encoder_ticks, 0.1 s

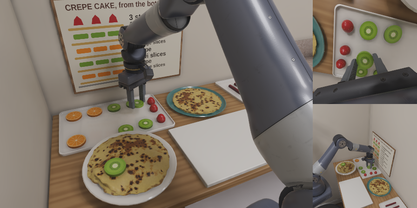R joints 9 52 62 0 66 -20, 617 -89 60, 0 0 -100, -19 98 0, 43. Torso joints 507. Base. Camera 107 256 437, 64 -55 -53, -65 -76 -1
2151,2643,2752,2047,2799,1824,43,507,0,0,2048

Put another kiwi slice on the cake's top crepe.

2146,2620,2787,2047,2788,1829,42,508,0,0,2048
